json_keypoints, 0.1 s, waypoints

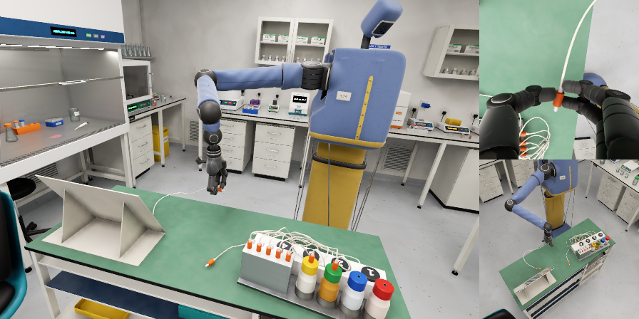R 650 -498 143, -10 6 -99, -99 -9 10, 7, tips 0 -15 157, 15 13 159, -15 14 159. Base. Camera 1560 -61 718, -86 -32 -38, -37 93 6
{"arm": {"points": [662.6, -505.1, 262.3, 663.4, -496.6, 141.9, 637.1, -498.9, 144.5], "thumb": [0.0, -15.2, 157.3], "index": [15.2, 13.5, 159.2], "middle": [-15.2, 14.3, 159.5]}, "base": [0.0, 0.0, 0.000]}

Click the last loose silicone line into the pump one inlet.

{"arm": {"points": [644.2, -391.1, 277.5, 634.8, -386.5, 157.6, 615.3, -383.6, 160.9], "thumb": [0.0, -1.5, 149.1], "index": [15.2, 1.9, 152.9], "middle": [-15.2, 1.5, 152.8]}}
